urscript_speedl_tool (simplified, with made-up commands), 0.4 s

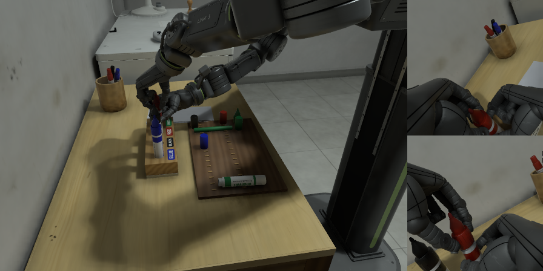R -122 366 650, -34 33 -88, -94 -1 35, 3, tips 15 28 104, 13 49 105, 6 38 52, -9 36 47, -19 35 43. L -119 325 652, 2 100 7, 96 0 -28, 14, tips 13 -26 104, 20 -56 106, 5 -51 105, -8 -34 55, -18 -33 49. Base. Camera 1195, -1 54 84, 100 1 0

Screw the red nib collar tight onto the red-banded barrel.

right: speedl(in_tool([0.000, 0.000, 0.000, 0.00, 0.00, 0.00]), a=5)
right: rq_move(255)
right: set_thumb([-0.003, -0.001, 0.000])
right: set_index([0.000, 0.000, 0.000])
right: set_middle([0.000, 0.000, 0.000])
right: set_ring([0.000, 0.000, 0.000])
right: set_little([0.000, 0.000, 0.000])
left: speedl(in_tool([0.003, -0.003, 0.000, 0.02, -0.23, 1.65]), a=5)
left: rq_move(255)
left: set_thumb([0.000, -0.007, -0.003])
left: set_index([-0.001, 0.008, -0.004])
left: set_middle([0.002, 0.008, -0.003])
left: set_ring([0.000, 0.000, -0.005])
left: set_little([0.002, 0.000, -0.005])
set_base([0.000, 0.000, 0.000])
